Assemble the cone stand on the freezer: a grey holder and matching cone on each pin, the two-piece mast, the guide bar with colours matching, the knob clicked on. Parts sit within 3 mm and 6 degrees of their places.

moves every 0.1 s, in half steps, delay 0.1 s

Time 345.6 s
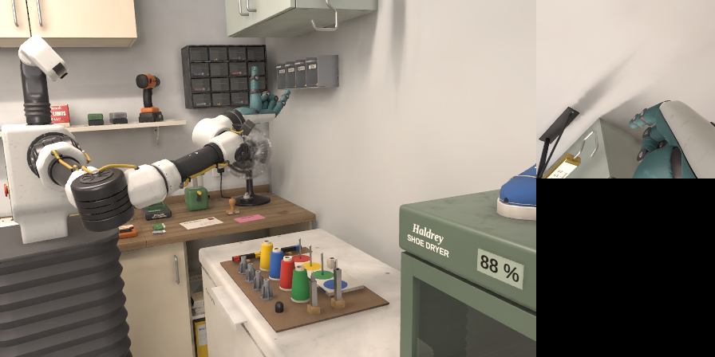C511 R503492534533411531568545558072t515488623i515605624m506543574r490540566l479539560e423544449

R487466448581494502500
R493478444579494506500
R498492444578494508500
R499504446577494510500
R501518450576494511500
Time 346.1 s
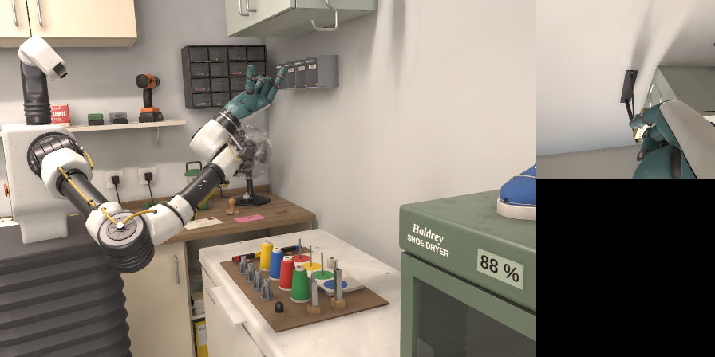C511 R502487516538414466563497578072t515488623i515605624m506543574r490540566l479539560e427570463

R504530458573494514500
R507542466572492516500
R508550477568492519500
R507556490568490521500
R507560503565488522500
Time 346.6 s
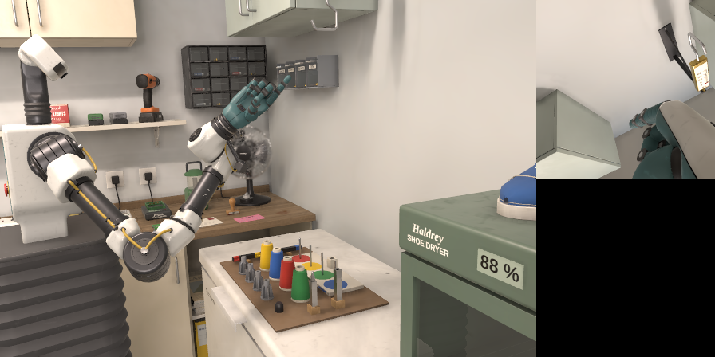C511 R505500505552457426562459567072t515488623i515605624m506543574r490540566l479539560e429587485

R508564517561486524500
R506564529559486525500
R502562543556484526500
R499560555553482527500
R493556563549480527500
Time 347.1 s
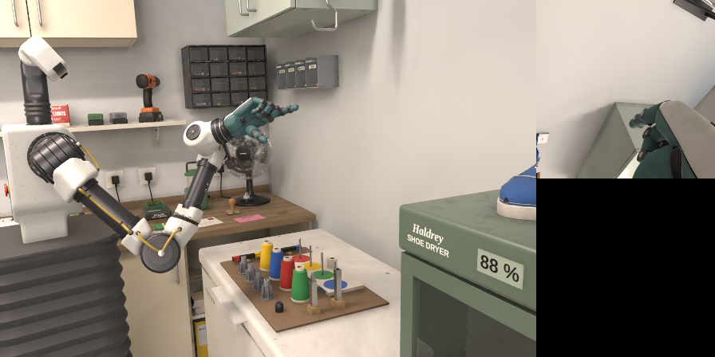C511 R507519511565512425565442548072t515488623i515605624m506543574r490540566l479539560e430594512

R489550570547478527500
R486546577543478527500
R484544585540476528500
R484552601541470535500
R489564612539466540500
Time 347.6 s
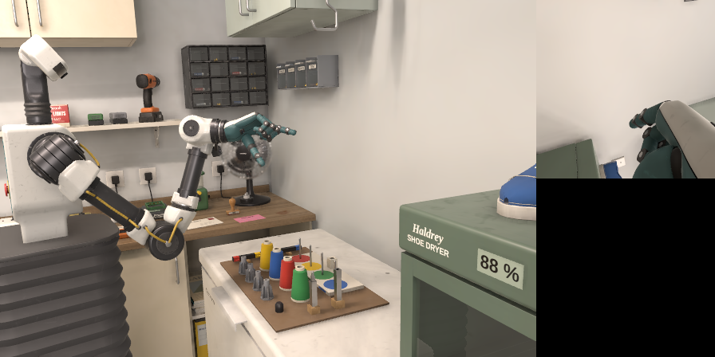C511 R505535532569554453572442538072t515488623i515605624m506543574r490540566l479539560e426593536

R496576608532466544500
R498582594524470544500
R497580576517474543500
R494578564512478541500
R493574552509482537500
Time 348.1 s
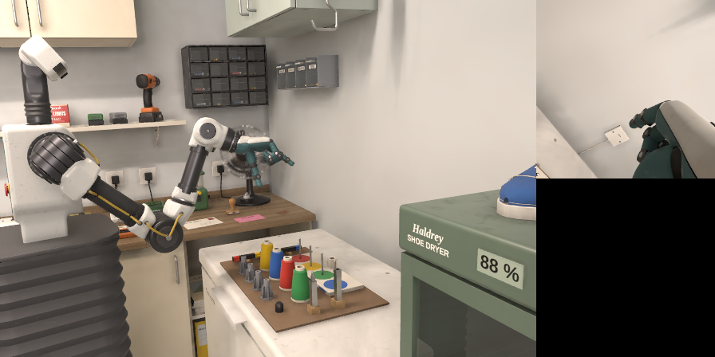C511 R504557558549586486580462547072t515488623i515605624m506543574r490540566l479539560e423591546

R490568546508484535500
R486562540507486532500
R482556534506488529500
R482552529506490529500
R483544523505492527500
